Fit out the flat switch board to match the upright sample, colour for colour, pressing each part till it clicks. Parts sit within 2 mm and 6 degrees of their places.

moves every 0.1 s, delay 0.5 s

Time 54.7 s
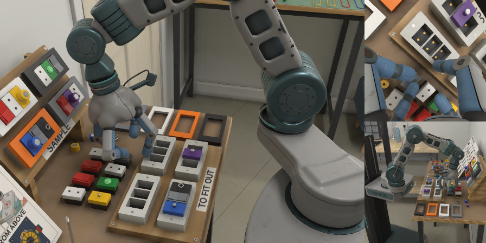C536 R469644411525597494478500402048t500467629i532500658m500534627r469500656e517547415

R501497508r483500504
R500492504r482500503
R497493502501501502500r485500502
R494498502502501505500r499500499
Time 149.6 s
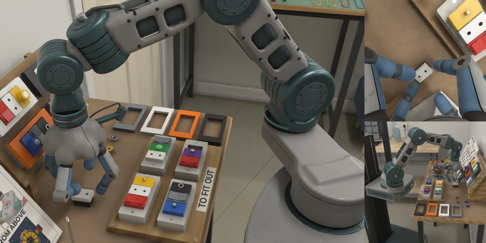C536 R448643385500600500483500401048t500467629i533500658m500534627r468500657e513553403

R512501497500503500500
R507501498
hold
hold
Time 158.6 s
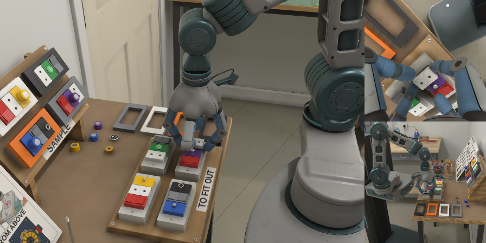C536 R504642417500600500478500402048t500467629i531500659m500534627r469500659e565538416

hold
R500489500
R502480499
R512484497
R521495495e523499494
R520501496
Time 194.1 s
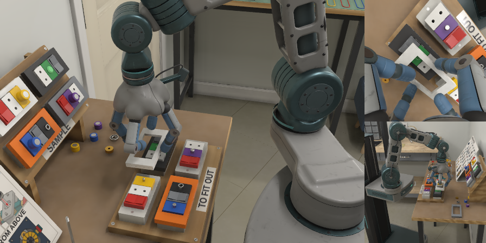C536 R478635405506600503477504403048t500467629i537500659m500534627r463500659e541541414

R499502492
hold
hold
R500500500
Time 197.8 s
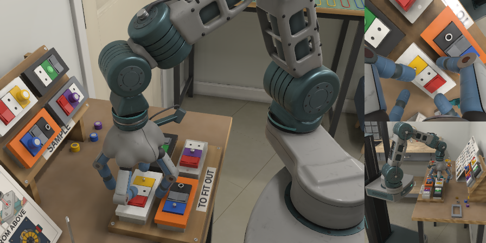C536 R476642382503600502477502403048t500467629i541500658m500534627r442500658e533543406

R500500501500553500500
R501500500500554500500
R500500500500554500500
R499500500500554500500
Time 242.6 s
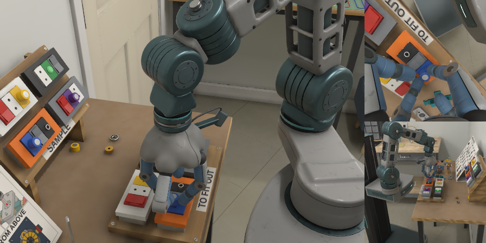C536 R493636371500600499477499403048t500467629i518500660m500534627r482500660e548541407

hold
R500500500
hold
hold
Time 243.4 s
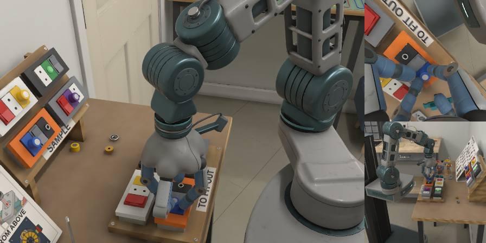C536 R493639371500600499477499403048t500467629i518500660m500534627r482500660e547541407

Ri503500500r497500500
Ri503500500r497500500
Ri503500500r497500500
hold
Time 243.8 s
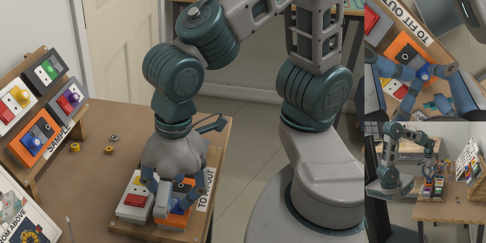C536 R493639371500600499477499403048t500467629i520500660m500534627r480500660e547541407

Ri501500499r499500499
hold
Ri500500499
Ri499500499r501500499
Ri498500499r502500499
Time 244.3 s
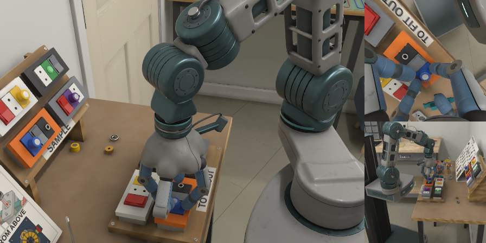C536 R493639371500600499477499403048t500467629i524500660m500534627r476500660e547541407

R500495500i498500499r502500498
R500487500
R504485499i499500499r501500499
R512492497
R516498496e506496506
R513501497e503497505
R506504499e500499501
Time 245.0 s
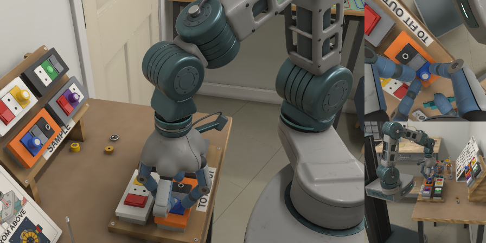C536 R493637371500600499477499403048t500467629i523500658m500534627r477500658e548541407

R503508500501500499500e498501497
R501510500
R499510500
R499509500r498500501
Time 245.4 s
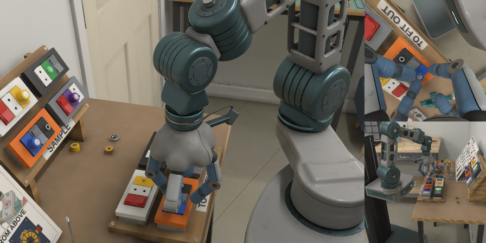C536 R498634370499600499478499403048t500467629i522500658m500534627r478500657e551540409

Rr494500504
Rr494500504
hold
R502507499r493500504
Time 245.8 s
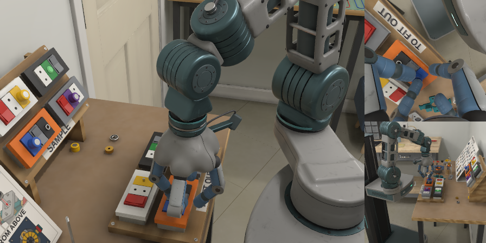C536 R499637370500600500477500403048t500467629i522500657m500534627r480500656e551539409

R502506499r492500505
R502501499r491500505
R502494499r491500505
R501490500r490500505
R500488501
R500491501r501500499
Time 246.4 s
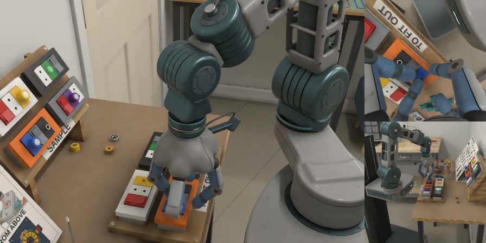C536 R498637370499600500477500403048t500467629i522500657m500534627r482500655e550539409

Rr505500498
hold
Rr504500498
Rr502500499
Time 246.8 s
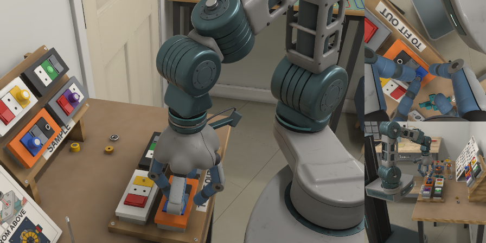C536 R499634370500600500477500403048t500467629i522500657m500534627r473500660e551539409

Ri487500496r492500499
Ri483500492r482500504
Ri483500491r481500505
Ri484500490r481500504
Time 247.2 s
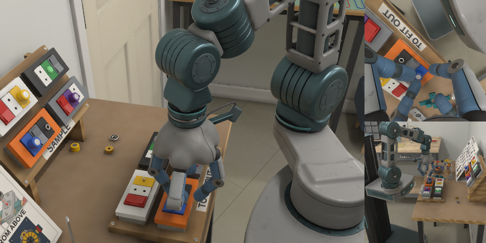C536 R499633370500600500477500403048t500467629i522500657m500534627r477500658e552539410

Ri484500489r480500502
Ri485500488r480500501
Ri486500488r480500500
Ri488500488r480500499
Ri491500489r480500498
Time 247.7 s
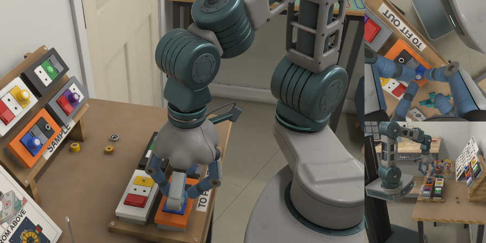C536 R499633370500600500477500403048t500467629i508500652m500534627r464500661e552539410

Ri494500491r480500496
Ri496500492r480500495
Ri498500493r480500494
Ri498500493r481500493
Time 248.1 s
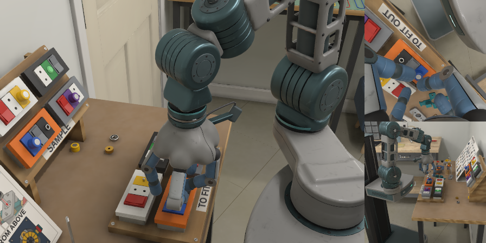C536 R499633370500600500477500403048t500467629i491500639m500534627r442500663e552539410

Rr496500500
Rr487500494
Rr484500491
Rr482500490
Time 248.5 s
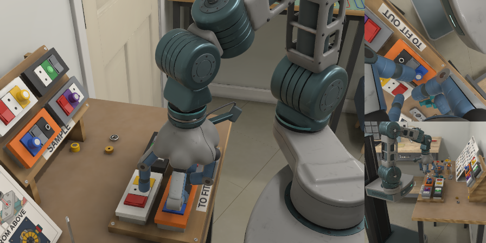C536 R499633370500600500477500403048t500467629i482500627m500534627r419500660e552539410

Rr487500492
Rr492500495
Rr493500496
Rr495500497
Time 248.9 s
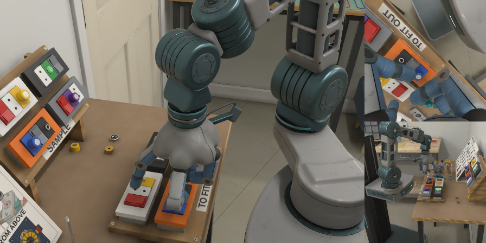C536 R499633370500600500477500403048t500467629i480500621m500534627r404500655e552539410

hold
hold
R499492500
R498486502
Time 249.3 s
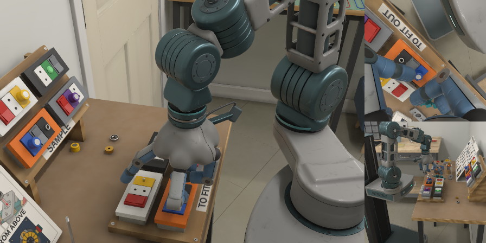C536 R499633370500600500477500403048t500467629i480500621m500534627r386500645e552539410

R493486513500498501500
R488492525500496502500
R482502536500493502500
R479512542500491503500
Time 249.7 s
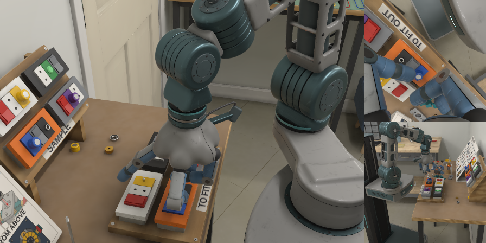C536 R499633370500600500477500403048t500467629i480500621m500534627r382500642e552539410

R477516545500490504500
R478517546500489504500
R478517546500489504500
R477517546501490504500
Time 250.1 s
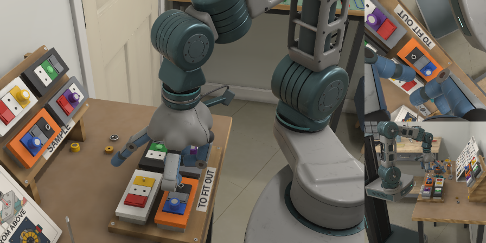C536 R495628377498600500481500402048t500467629i480500621m500534627r381500642e554539412

R476516545501490505500
R477517545501490505500
R477517545500489505500
R477517545500489504500
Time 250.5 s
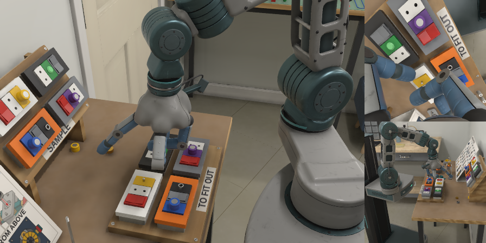C536 R486634396494600498497498400048t500467629i480500621m500534627r381500642e553539414

R476518544501490504500e478515516
R475521541501491504500
R477523531500493504500
R478523520500495503500
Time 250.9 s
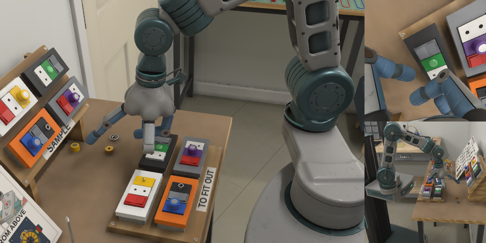C536 R476641415489599497512499401048t500467629i480500621m500534627r381500642e547541416

R483519510
R488514504
R494507501
R498502500
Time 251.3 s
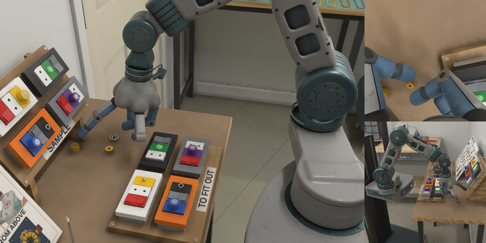C536 R466649432485599495526499403048t500467629i480500621m500534627r381500642e537546423

hold
hold
hold
R500504500
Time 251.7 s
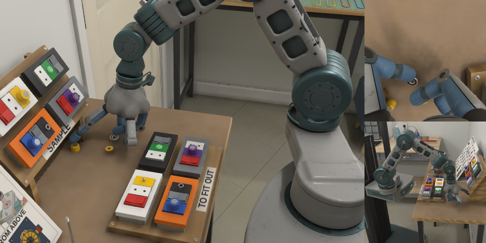C536 R460657436484599494529499404048t500467629i480500621m500534627r381500642e529551427

R499507499
R499508499
R500504499
R505499498501500497500r502500501
R508494496503500493500r504500503
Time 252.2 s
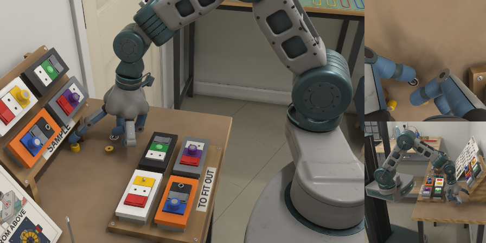C536 R460657436484598495529500404048t500467629i480500621m500534627r381500642e528552427

R511490493503500489500r506500505
R513488492504500487500r508500506
R514488492504500487500r509500507
R513488491504500487500r510500507
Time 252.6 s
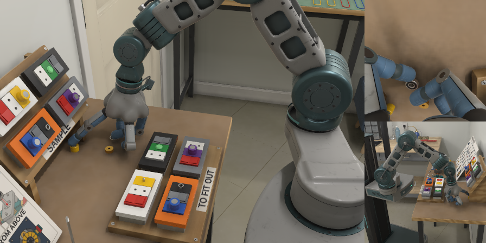C536 R459659436483598495529500404048t500467629i480500621m500534627r380500641e527552427

R511490492503499488500
R508492494503499489500
R505491496r505500503
R502490498r502500501
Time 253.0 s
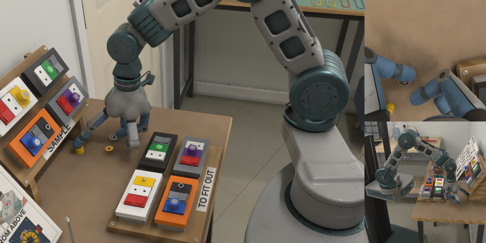C536 R464655434495600499529500404048t500467629i480500621m500534627r380500642e527551424

R501493500r497500498
Rr494500496
R500499500
hold
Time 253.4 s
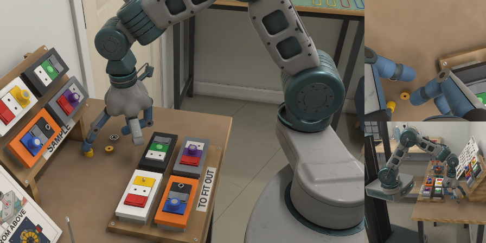C536 R469650431509600503529500404048t500467629i480500621m500534627r384500644e525549421

hold
R502502501
R503503502
R503505502
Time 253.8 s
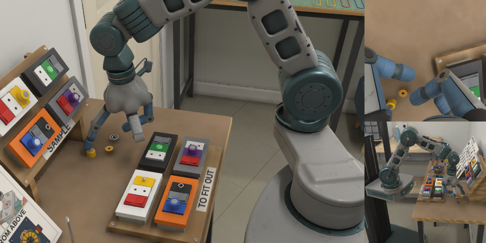C536 R469648431512599504529500404048t500467629i480500621m500534627r384500644e525549420

R501506500
R500506500
R501504499500500499500
R505498496502500495500
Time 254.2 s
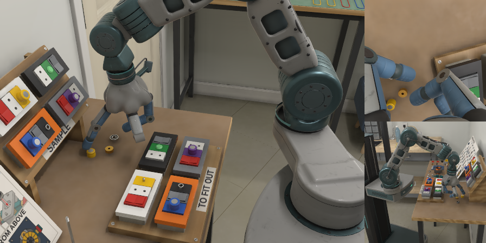C536 R470648431512599504529500404048t500467629i480500621m500534627r382500643e525549420

R508492492503500489500
R510487488505500485500r504500503
R512485487505500483500r506500505
R511486487505500484500r508500506
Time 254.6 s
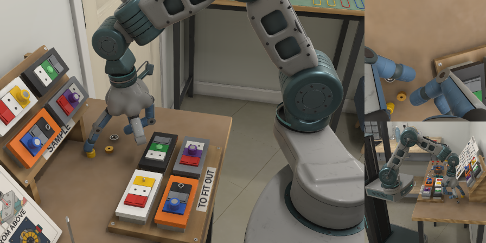C536 R470650431512599504529500404048t500467629i480500621m500534627r381500642e524549420

R508488489504500486500r509500507
R505488493r508500506
R503488497501499495500r506500504
R502489499r500500499
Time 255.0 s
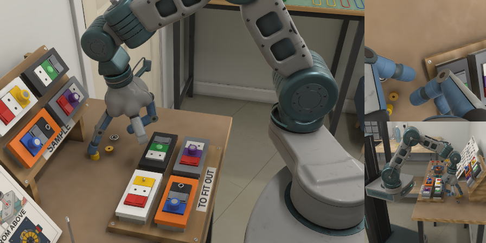C536 R474646428526596508529500404048t500467629i480500621m500534627r379500641e521549418

R500491499r495500496
R500493500r493500495
R500494500
hold
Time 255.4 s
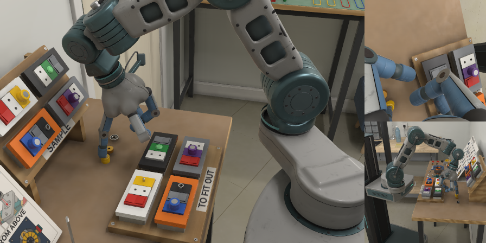C536 R477640425539591512529500404048t500467629i480500621m500534627r387500647e515550413

hold
R500500500
hold
hold
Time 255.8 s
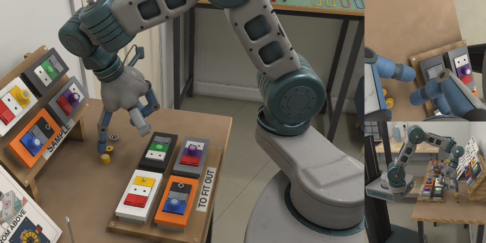C536 R477636425540591512530500404048t500467629i480500621m500534627r383500644e515549411

Ri508500511r514500510
Ri511500514r518500511
Ri511500514r518500511
Ri513500513r519500509
Ri514500512r519500508
Ri514500512r519500507
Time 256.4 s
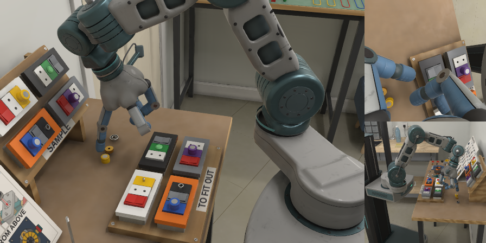C536 R477636425540591512530500404048t500467629i480500621m500534627r382500643e514548411

Ri515500511r520500506
Ri516500510r520500505
Ri514500508r520500504
Ri511500507r520500502
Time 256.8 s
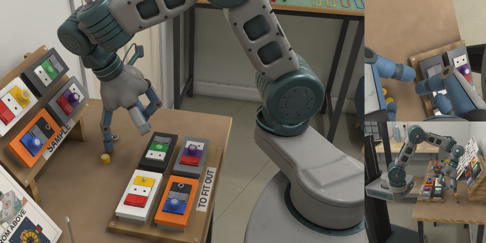C536 R477636425540591512530500404048t500467629i491500635m500534627r401500654e514548411

Ri508500505r520500501
Ri506500504r520500500
Rr520500499
Rr504500498
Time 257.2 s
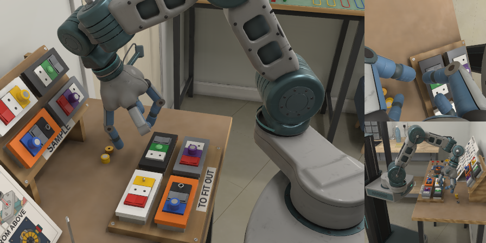C536 R477636425540591512530500404048t500467629i508500649m500534627r423500662e514548411

Rr520500497
Rr518500496
Rr519500496
Rr512500496
